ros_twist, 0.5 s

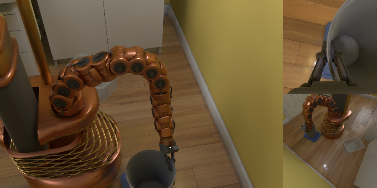R 504 -293 266, 6 -64 -77, -97 -22 11, 5. Camera 222 -1070 1674, 12 67 -73, 98 -18 -1

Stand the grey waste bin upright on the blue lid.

twist: {linear: {x: -0.001, y: 0.000, z: -0.025}, angular: {x: 0.00, y: 0.00, z: 0.00}}
gripper: {position: 0.000}
